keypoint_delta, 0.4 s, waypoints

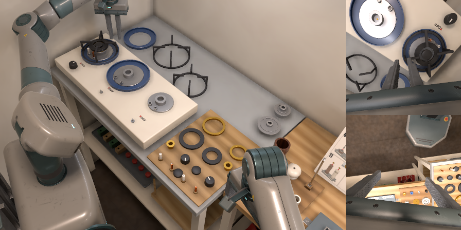R 175 861 378, 0 100 0, -44 0 90, 128. L -246 981 1269, 0 100 -2, -100 0 8, 23. Base. Camera 1135, 0 77 64, 100 0 0

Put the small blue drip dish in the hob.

R500500499500500501500499501 L516519608504501479494501527 B500500500
